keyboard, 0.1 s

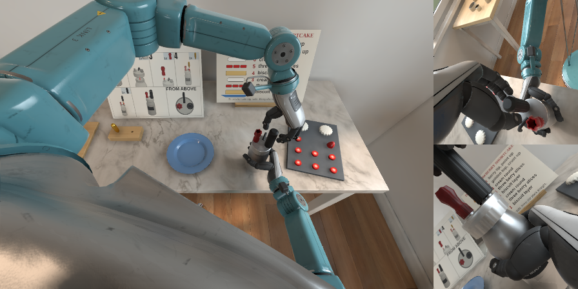R 118 555 333, -85 4 52, 52 1 85, 33, tips 15 20 122, 21 73 123, 5 64 124. L 163 409 308, -17 97 14, -78 -22 58, 35, tips 15 -22 125, 24 -72 126, 7 -72 126. Base. Head 30 57. Camera 638, 0 84 54, 100 0 0

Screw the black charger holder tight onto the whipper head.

R> x15 L> d1 q11 x1
